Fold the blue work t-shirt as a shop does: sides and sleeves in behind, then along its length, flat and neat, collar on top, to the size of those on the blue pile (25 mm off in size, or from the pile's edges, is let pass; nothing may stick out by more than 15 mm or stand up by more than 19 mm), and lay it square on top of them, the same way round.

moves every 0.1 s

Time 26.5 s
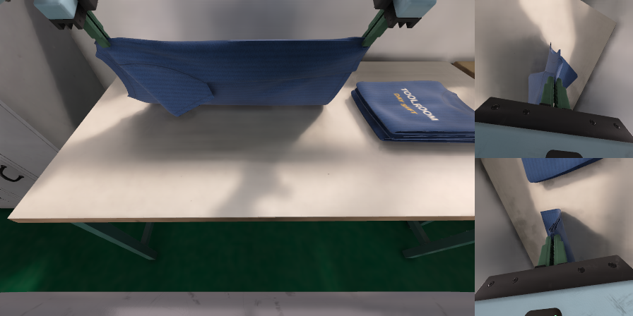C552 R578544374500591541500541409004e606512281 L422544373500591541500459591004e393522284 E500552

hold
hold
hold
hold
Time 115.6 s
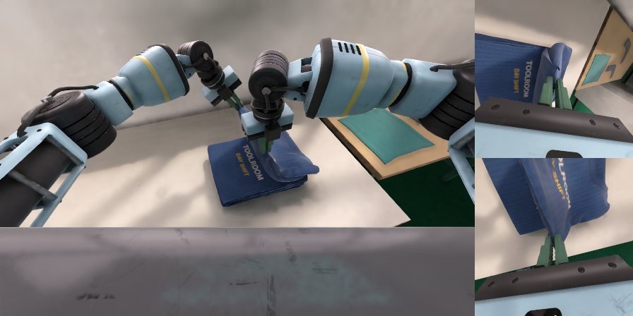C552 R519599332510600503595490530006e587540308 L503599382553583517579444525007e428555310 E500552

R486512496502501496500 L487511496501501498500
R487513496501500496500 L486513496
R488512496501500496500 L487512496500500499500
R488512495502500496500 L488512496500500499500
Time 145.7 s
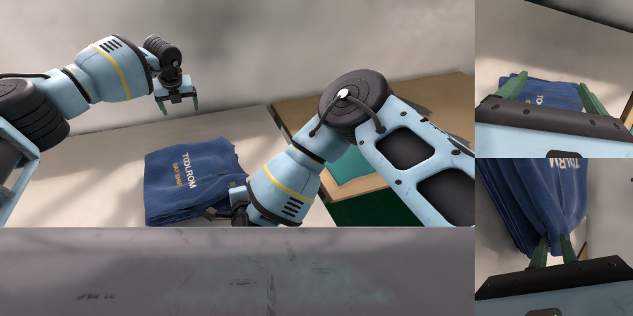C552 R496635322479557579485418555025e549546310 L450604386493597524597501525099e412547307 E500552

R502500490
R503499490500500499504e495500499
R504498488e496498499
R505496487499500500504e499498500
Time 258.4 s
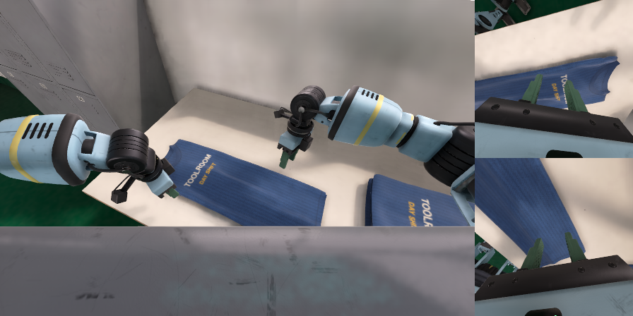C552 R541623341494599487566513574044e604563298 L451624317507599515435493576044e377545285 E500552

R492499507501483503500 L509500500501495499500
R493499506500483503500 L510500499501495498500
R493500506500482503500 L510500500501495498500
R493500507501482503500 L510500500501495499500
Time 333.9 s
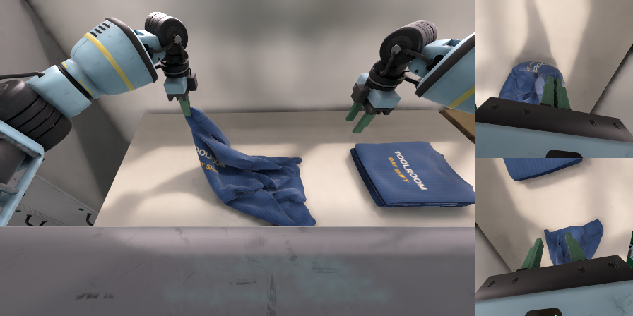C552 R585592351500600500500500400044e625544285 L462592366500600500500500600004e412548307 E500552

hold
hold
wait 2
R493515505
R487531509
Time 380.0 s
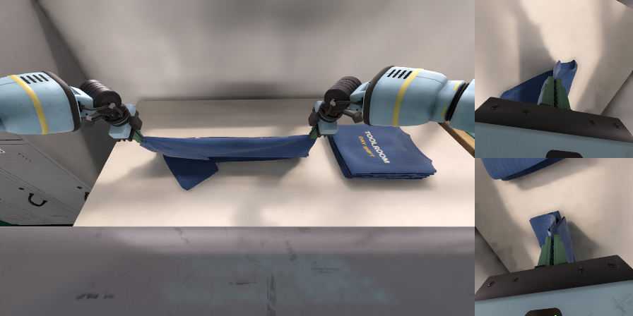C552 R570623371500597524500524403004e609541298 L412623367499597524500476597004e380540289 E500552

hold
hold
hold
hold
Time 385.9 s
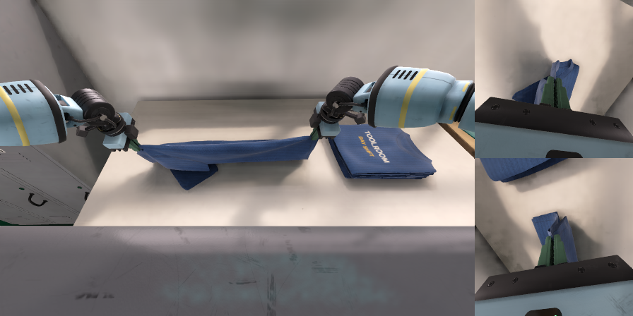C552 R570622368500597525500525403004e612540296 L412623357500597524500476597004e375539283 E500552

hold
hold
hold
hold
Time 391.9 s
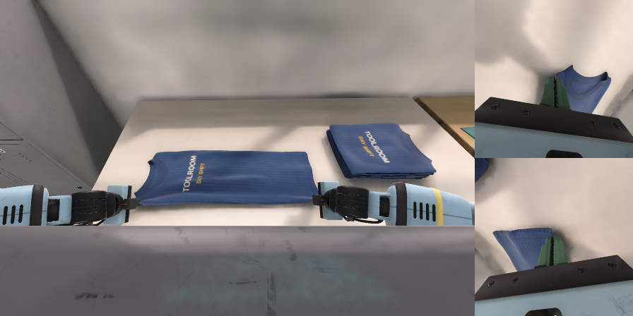C552 R571654322500589545500545411004e633572265 L412653319500589545500455589004e361557259 E500552

L500500500
L500501500
R499501500 L500502501
R499501500501500500514e499506497 L501502501500500500514
R500501500500500500505e500507495 L501501500499500500505
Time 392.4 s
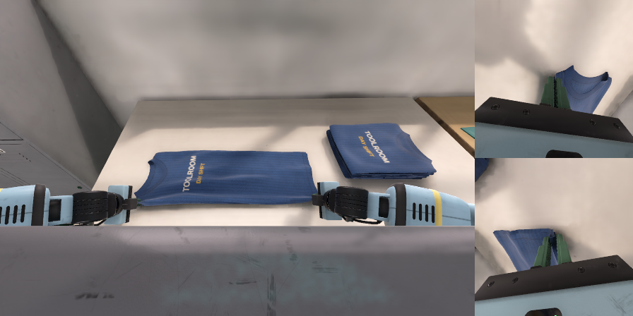C552 R570654322500589546500546411018e632573264 L412654319500589545500455589004e361557259 E500552

Re500505496 L500500500499500500511
R500499501499500500505
R500499500499500500515e500503497 L500499500500500500518
Re500505496 L500499500499500500500
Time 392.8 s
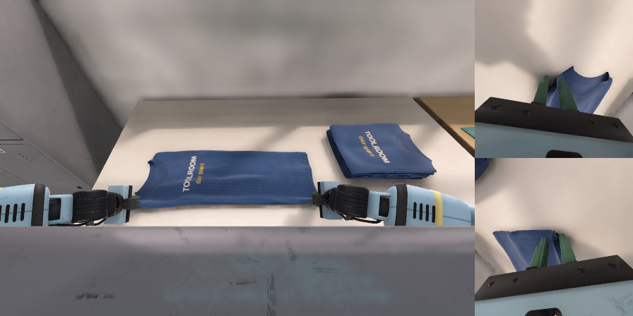C552 R571654322500590545500545410023e633574263 L412654319500590544500456590020e361557260 E500552

R500498498498500500500 L500497498498500500504
R500493497496500500500 L500494496495500500500
R500490495494500500503 L500491494494500500500
R500490494493500500500 L500490494493500500500
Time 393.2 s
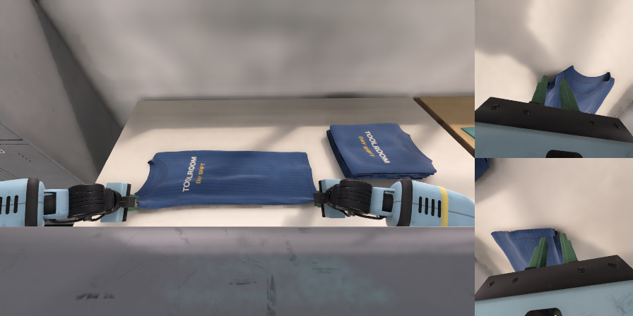C552 R571651320500592540500540408026e633573262 L412651318500592539500461592024e361555259 E500552

R500488493492500500505 L500488493492500500506
R500484494490501500500 L501484494490500499500
R500482494488501500504 L501482494488500499504
R499482494488500500500 L501482494488501500500
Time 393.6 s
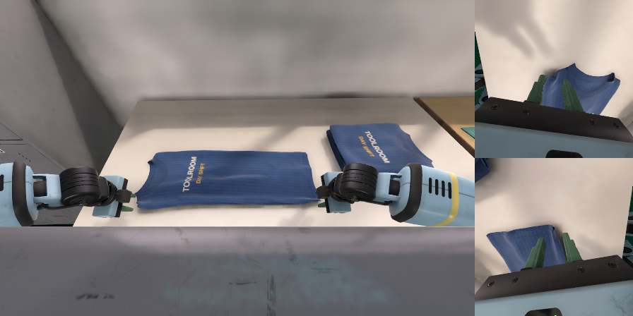C552 R571645318501597526499526403035e633570265 L412645315500597525500475597034e360551259 E500552

R500477495488499500505 L500478495488501500505
R500468498488500500500 L500469499488500500500
R500462500488500500505 L500462502488500500505e502484506
R499461501488500500500 L501461502488500500500
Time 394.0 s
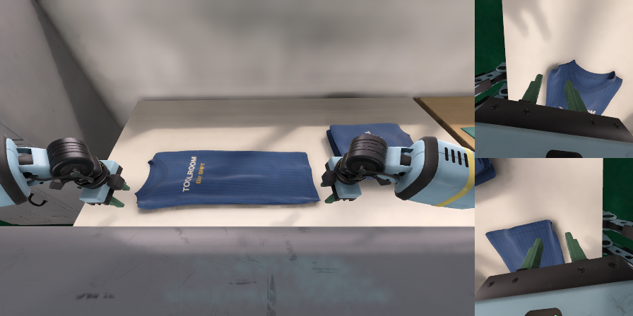C552 R571630317500600507500507400045e633565268 L412630314500600506501494600044e360546260 E500552

R500469501491500500500 L501470502491500500500
R500486500 L500486501
R500497500 L500497500499500500500
hold
L500500500
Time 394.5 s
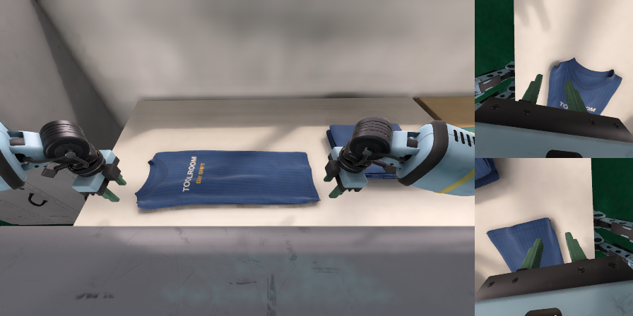C552 R571624317500600501500501400045e632563271 L412624315500600500501500600044e361543262 E500552

B501499502
B502495507
B504489515
B506483523
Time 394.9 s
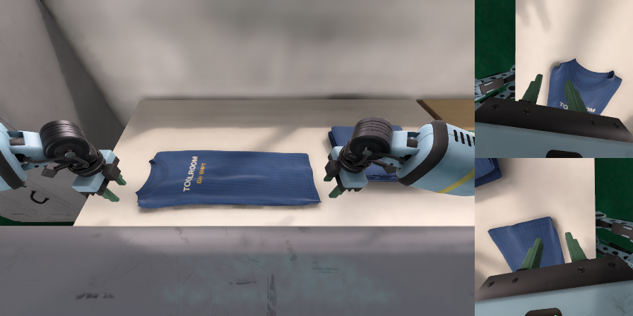C552 R571624317501600501500501400045e633563271 L412624315500600500501500600044e362543262 E500552

B508477531
B509473537
B510470541
B512467545
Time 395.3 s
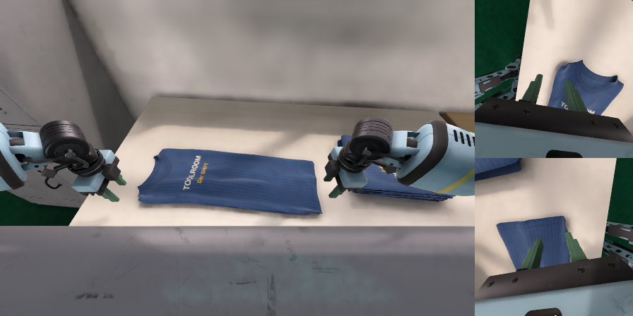C552 R571624317501600501500501400045e632563271 L412624315500600500501500600044e361543262 E500552

B513466548
B513465549
B513465548
B513467546
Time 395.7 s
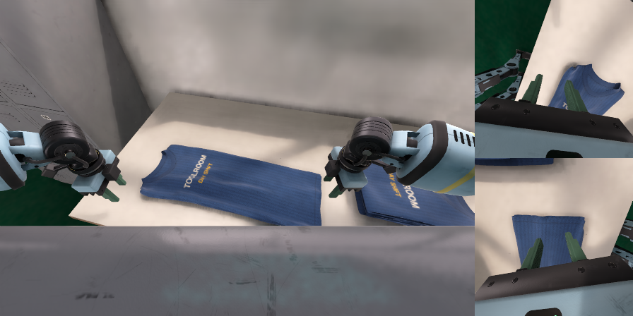C552 R571624317501600501500501400045e632563271 L412624315500600500501500600044e361543262 E500552

B511469543
B510472538
B508476533
B507481526
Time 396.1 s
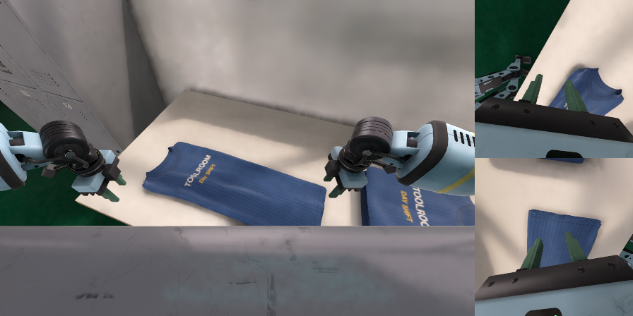C552 R570624317500600501500501400045e632563271 L412624315500600500501500600044e360543261 E500552

B505487519
B503493511
hold
hold
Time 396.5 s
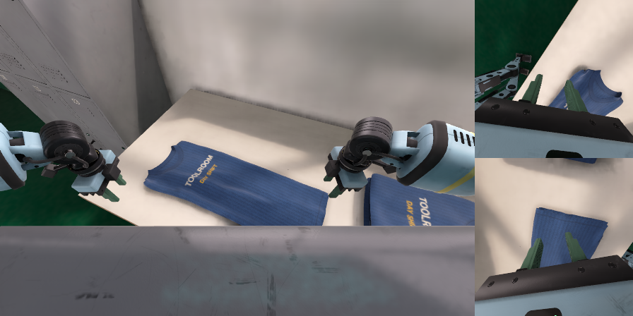C552 R570624317500600501500501400045e632563271 L412624315500600500501500600044e361543261 E500552

hold
hold
hold
R497500503499492500500 L504500501500498500500
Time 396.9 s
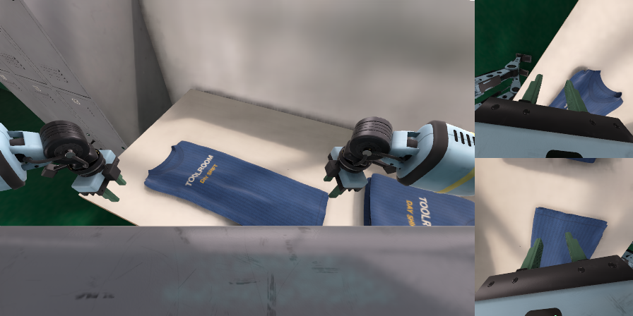C552 R571624317500600501500501400045e632563271 L412624315500600500501500600044e361543262 E500552

R493499506499485500500 L507500501500496500500
R492500508500482500500 L509500501500495500500
R492500508500482500500 L509499501500495500500
R492500508500482500500 L509499500500495500500
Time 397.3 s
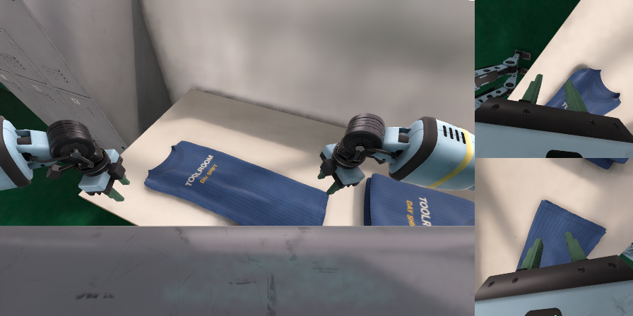C552 R567624320500600500524500403045e630563275 L415624315500600500494500600044e362543264 E500552

R492499508500482500500 L509499500500495500500
R492499508500483500500 L509500501500496500500
R492499508500483500500 L509500501500496500500
R492500508500482500500 L509500501500495500500
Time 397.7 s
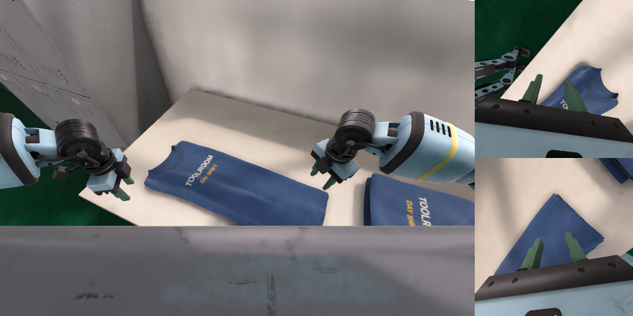C552 R564624323500600500546500411045e627564279 L419624315500600500488500599044e364544267 E500552

R493500508500482500500 L509499501500495500500
R492500508500482500500 L509499501500496500500
R492499508500482500500 L509500501500496500500
R492499508500483500500 L509500501500495500500
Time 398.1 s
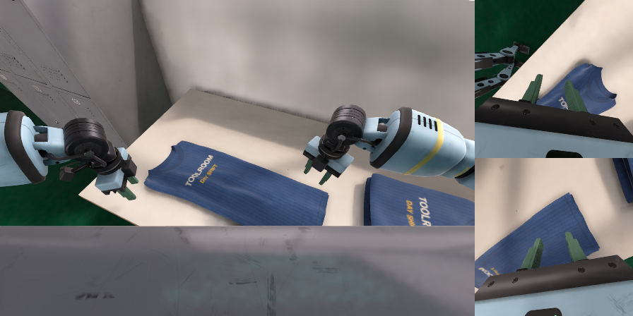C552 R561624327500600500571500429045e623564282 L423624316500600500480500598044e365544270 E500552

R492499508500483500503 L509499501500495500503
R492500507500482500500e493496508 L509499501500495500500
R493500507500482500500 L509500501500496500500
R492499508500483500500 L509500501500496500500
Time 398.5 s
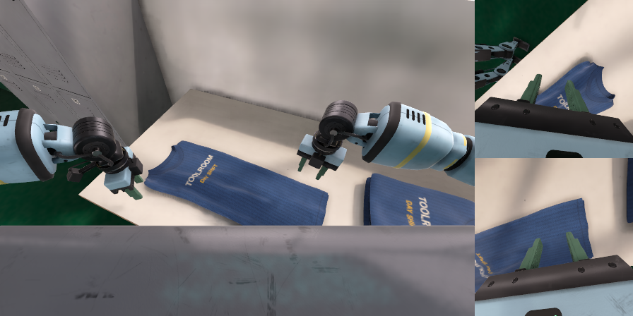C552 R557623331500600500587500451048e620563286 L427624316500600500473500596047e367544273 E500552

R492500508500483500500 L509500500500495500500
R492500508500482500500 L509499501500495500500
R492499508500482500500 L509499501500496500500
R493499508500482500500 L508500501500496500500
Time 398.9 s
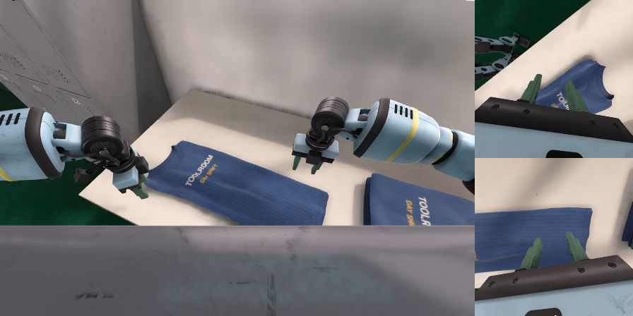C552 R554624333500600499596500472048e616563290 L431623317500600500467500594047e369544276 E500552

R492499508500482500500 L509500501500495500500
R492500508500483500500 L509499501500495500500
R492500508500483500500 L509499501500496500500
R493500508501482500500 L509500501500496500500
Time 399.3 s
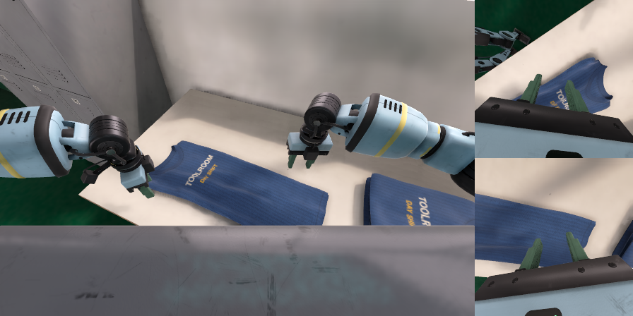C552 R550623337500600499600500502048e613563293 L435623317500600500460500592047e371544279 E500552

R492499507501482500500 L509500501500495500500
R492499508500483500500 L509499501500495500500e506497508
R492499508500483500500 L509499501500496500500
R492500508500482500500 L509500501500496500500
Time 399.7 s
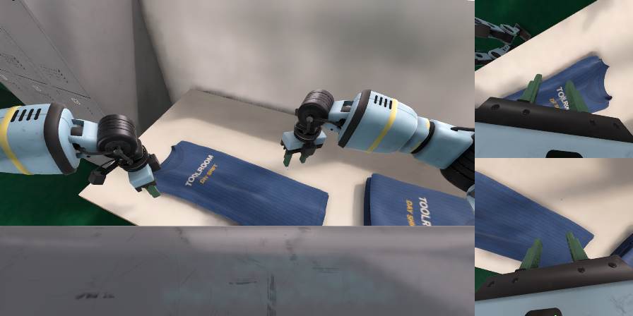C552 R547623340500600500597500525048e609562295 L438623317500600500455500589047e374544282 E500552

R492499508500482500500 L509499501500495500503
R492499508500482500500 L509499501500495500500
R493500508500483500500 L509500501500495500500
R492500508500483500500 L509500500500495500500
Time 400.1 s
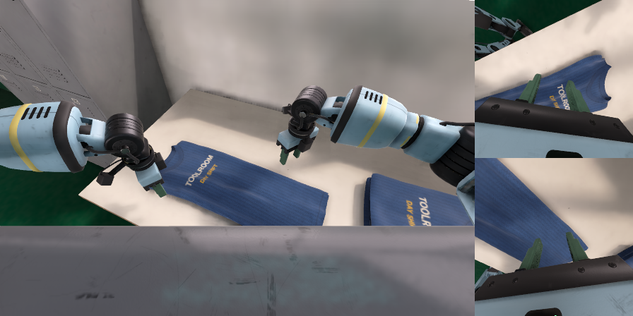C552 R544623344500600500585500553048e605562298 L443623318500600500447500585050e376544285 E500552

R492500508500482500503 L508500500500496500500
R492499508500482500500 L508500501500496500500
R492500507500482501500 L509500501500495500500
R492500507500482501500 L509499501500495500500
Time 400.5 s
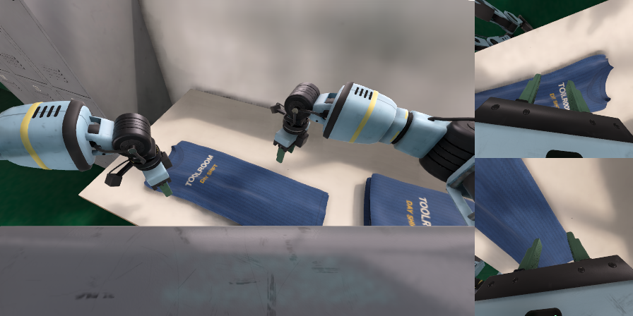C552 R540623347500600500567500574051e601561300 L447623318500600500442500581050e379544288 E500552

R492499508500482500500 L509499501500496500500
R492499508500483500500 L509499501500496500500
R492499508500483500500 L509500501500495500500
R493500508501483500500 L509500501500495499500
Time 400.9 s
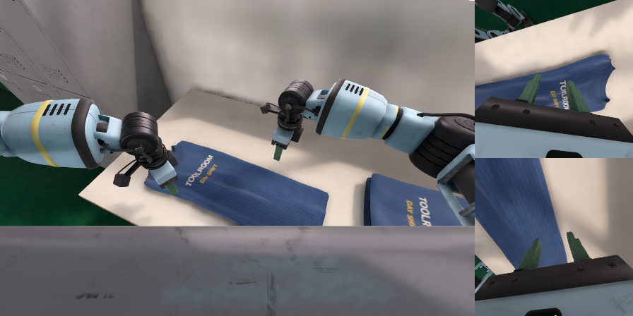C552 R537622350500600499548501587051e597560303 L450622318499600500437499578050e382545290 E500552

R492499508501482500500 L509499501500496499500
R492500508500482500500 L509499501500496500500
R492500508500482500500 L509500501500495500500
R493500508500483500500 L509500501500495500500
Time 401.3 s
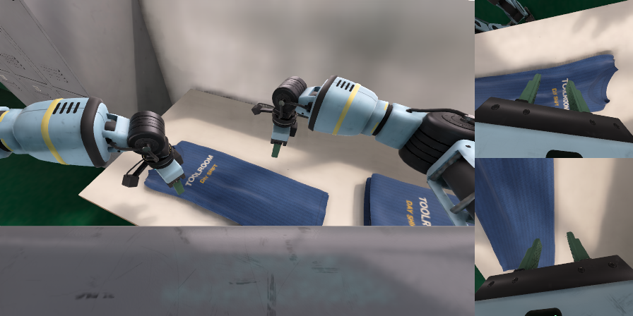C552 R533622354500600500520500598051e592560305 L454622319500600500431500572050e384545293 E500552

R492499508500483500500 L509499501500495500500
R492499507500482500500 L509499501500496500500
R492499507500482500500 L509500501500496500500
R492499508500482500500 L509500500500495500500e508497506
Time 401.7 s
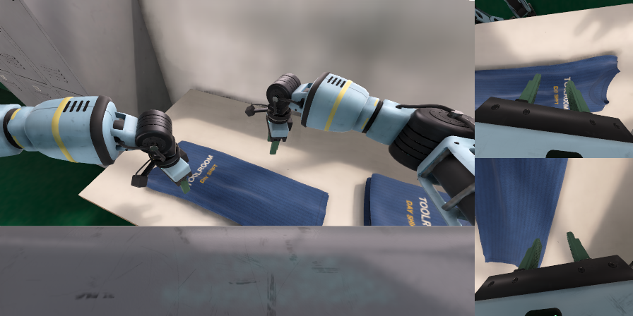C552 R530622357500600500493500600051e587559307 L458622319500600500426500568050e387546295 E500552

R492500508501483500500 L509500500500495500500
R491504505500484500500 L512503499500495500500
R491508502499484500500 L514508497501495500500
R490511500499485501500 L515510496501495500500
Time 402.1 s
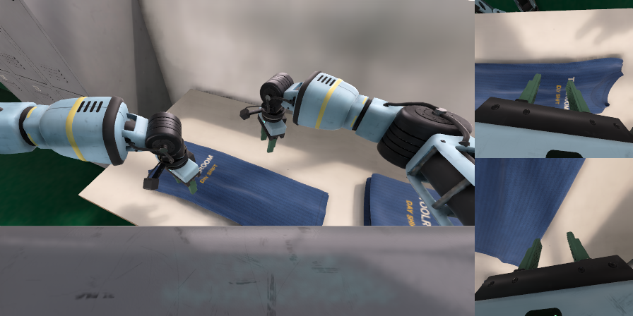C552 R526623360500600499468501595051e582559308 L463623318500600501421500562050e392546298 E500552

R490510500500485501500 L515510496501495499500
R490510500500485500500 L516510496501495499500
R489509500499485500500 L515510496501495499500
R489510500499485501500 L515510496501495500500
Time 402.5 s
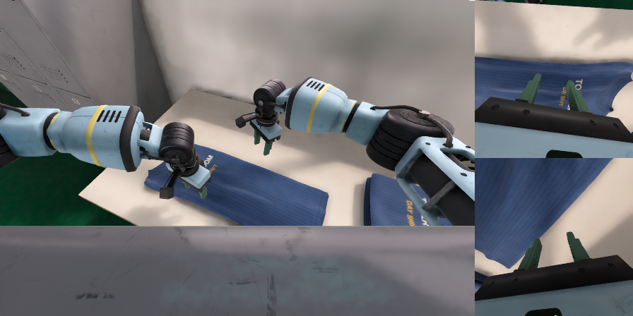C552 R521628360499600498448502585051e577561308 L470628317501600502417500555050e397550301 E500552

R490510500500485501500 L515509496501495500500
R490510500500485501500 L516510495501495499500
R490510500499485501500 L516510495501495499500
R489510500499485501500 L515510496501495499500
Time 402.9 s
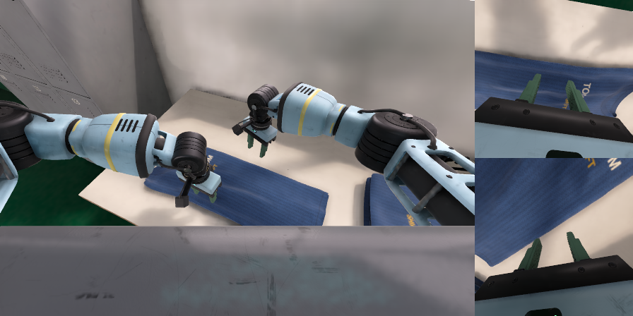C552 R517632360498600497430501571051e572563309 L477632315501600503413500549050e402554303 E500552

R490510500500485501500 L515510496500495499500
R490509500500485501500 L515509496501495499500
R491510500499486501500 L515510496501495500500
R492511499499489501500 L512511498
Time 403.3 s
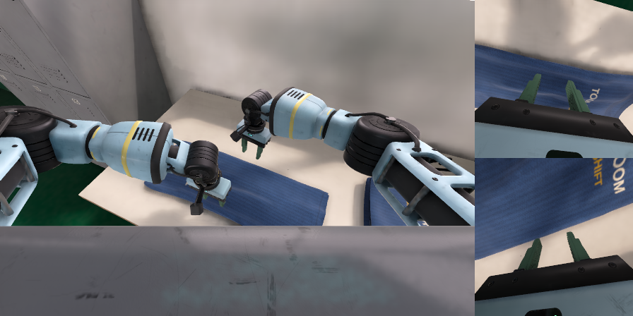C552 R513636360498600495416501554051e567565309 L483636313502600504409500542050e408558305 E500552

R494513499500493500500 L508513500500499500500
R495513499501495500500 L507514500
R496513498501495500500 L507513500e509505502
R496513498500495500500 L507513500
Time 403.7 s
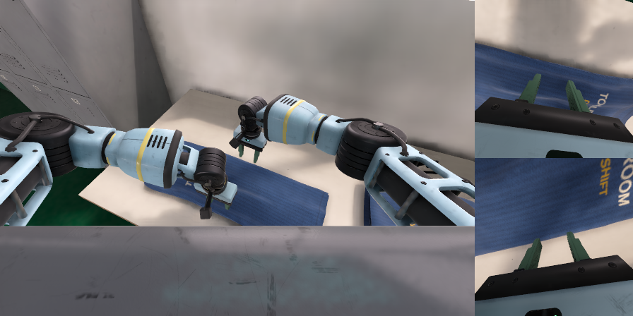C552 R511642359498600495411500545051e564568308 L487642313502600504409500541050e413561306 E500552

R496513498500495500500 L506512501
R497508499 L504508500
hold
hold
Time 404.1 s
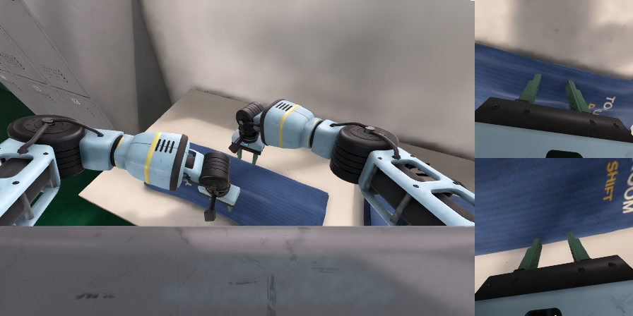C552 R509645359498600495409500541051e562570307 L489645313502600505409500541050e415563306 E500552

hold
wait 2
R500507500 L500507500
R500514500 L500514500
R500518500 L499518501
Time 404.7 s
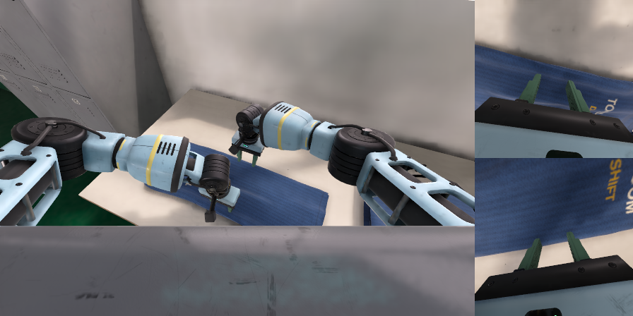C552 R509647359498600495409500541051e560571307 L489647313502600505409500541050e415565306 E500552

R500516501 L500516502
R500511500 L500511500
R500507499 L500507500
R500504500 L500504500
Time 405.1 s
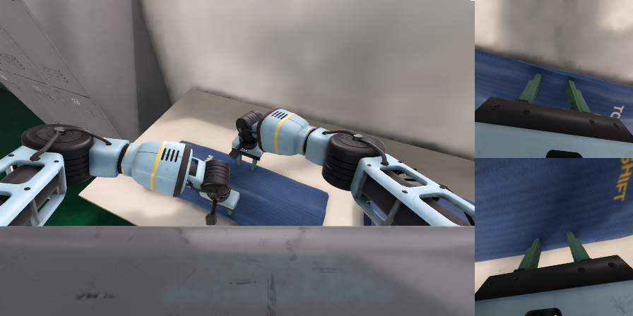C552 R509654358498600495409500541051e558574306 L489654313502600505409500541050e416568305 E500552

R500505500 L500504500
R500504500 L500504500
R500504500 L500504500
L500503500
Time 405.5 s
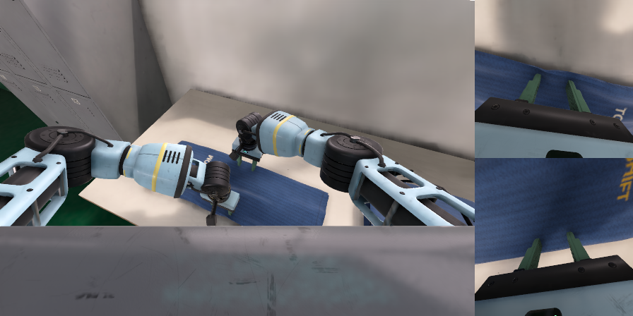C552 R509655358498600495409500541051e557574305 L489655313502600505409500541050e416569305 E500552

hold
hold
R500501501 L500501500
R500502500 L500502500
R500502500
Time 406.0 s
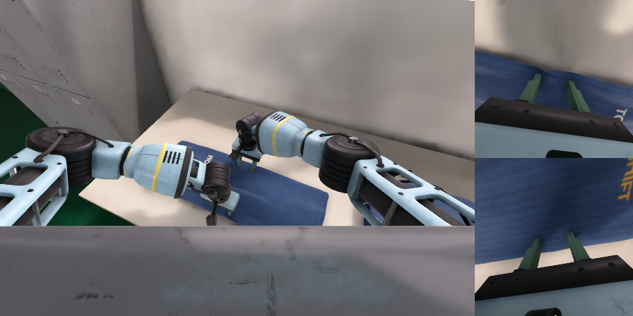C552 R509656359498600495409500541051e557575305 L489656313502600505409500541050e417569305 E500552

R500502500 L500503500
R500503500
R500503500
hold
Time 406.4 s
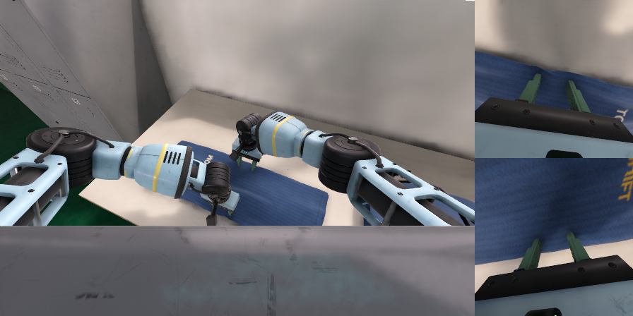C552 R509656359498600495409500541051e556575305 L489656313502600505409500541050e417569305 E500552

L500503500
R500503500500500500493 L500503500500500500494
hold
L499503501500500500490
L499503501
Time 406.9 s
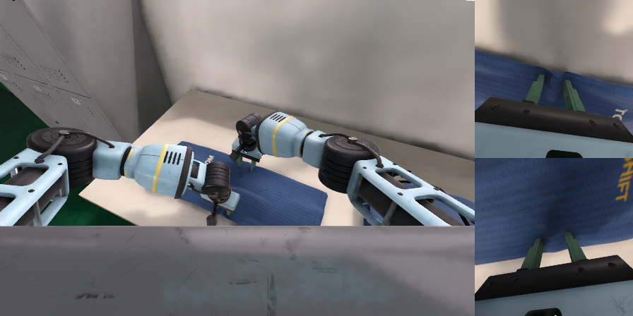C552 R509656359498600496409500541044e556575305 L489656313502600505409500541036e417569305 E500552

L499503501500500500510
hold
hold
R500503500499500500503
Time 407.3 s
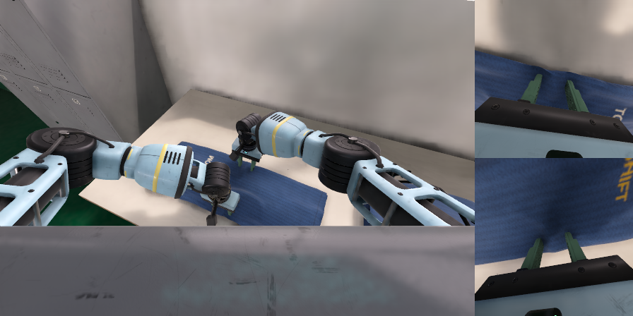C552 R509656359498600496409500541044e556575305 L489656313502600505409500541046e417569305 E500552

R500502500499500500495 L499503500500500500490
L499503500500500500490
R500503500
L500503500500500500504
